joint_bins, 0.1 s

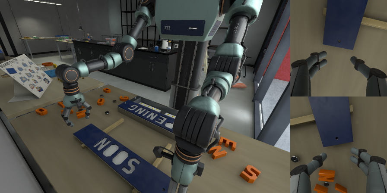R joints 36 2 50 2 -86 7, 600 -263 70, 0 0 -100, 99 -14 0, 59, tips 0 -39 146, 12 38 147, -12 37 146. L joints 35 2 52 2 -87 7, 596 259 70, 0 0 -100, -99 -15 0, 59, tips 0 39 146, 12 -37 146, -12 -37 147. Torso joints 906. Base. Camera 828 301 479, -72 -52 -46, -60 80 3

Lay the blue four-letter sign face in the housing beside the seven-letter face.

130 128 121 128 133 128 119 128 128 128 128 128 128 128 128 128 131 128 119 128 134 128 120 128 128 128 128 128 128 128 128 128 128 128 128 128
